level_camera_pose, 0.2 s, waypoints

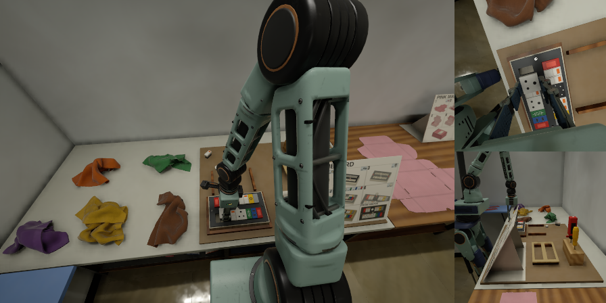R -10 672 303, -8 100 -1, -10 0 99, 43. Base. Camera 780, 0 73 69, 100 0 0
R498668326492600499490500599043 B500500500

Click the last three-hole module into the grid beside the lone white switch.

R498669325492600499491500600035
